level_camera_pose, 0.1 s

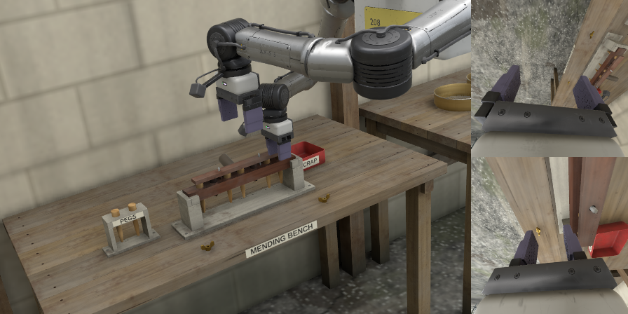R 42 686 1597, 1 100 0, -50 1 87, 46. L -42 425 1186, 0 100 0, -50 0 87, 94. Base. Camera 862, -5 39 92, 99 13 0
R511672649501600500450501587046 L490606547500600500450500587094 B500500500

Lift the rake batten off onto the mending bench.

R498667650501600500450501587046
